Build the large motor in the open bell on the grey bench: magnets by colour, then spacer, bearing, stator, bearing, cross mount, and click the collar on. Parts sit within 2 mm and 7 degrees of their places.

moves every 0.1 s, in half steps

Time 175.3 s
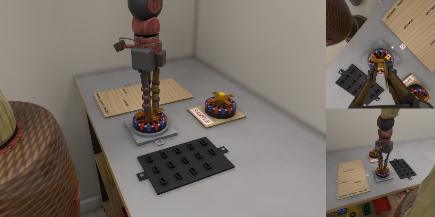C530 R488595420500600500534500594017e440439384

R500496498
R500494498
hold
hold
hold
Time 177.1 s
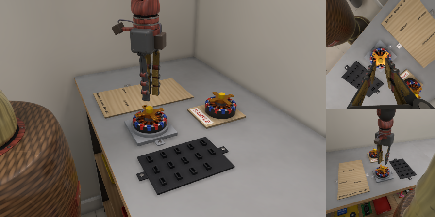C530 R488582420500600500534500594028e433434379

R498426498
R498438498
R500456498
R500474498
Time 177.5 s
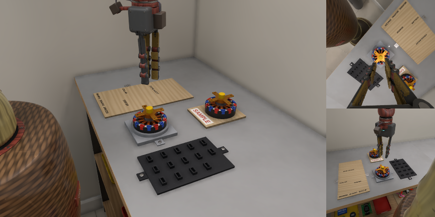C530 R488571420500600500534500594028e426430374

R500486498
hold
hold
hold
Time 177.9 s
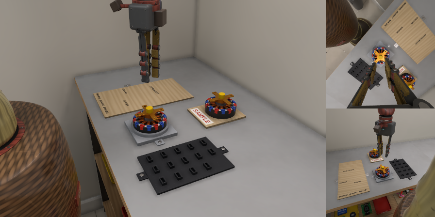C530 R488570420500600500534500594028e426429373

hold
hold
R498498496
hold
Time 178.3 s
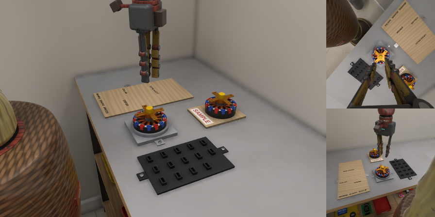C530 R488570419500600500534500594028e426429373

hold
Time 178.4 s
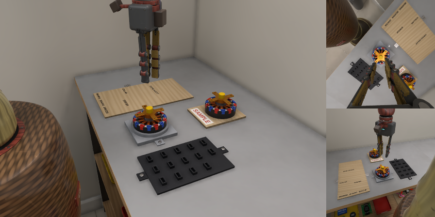C530 R488570419500600500534500594028e426429373

hold
hold
hold
hold
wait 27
done
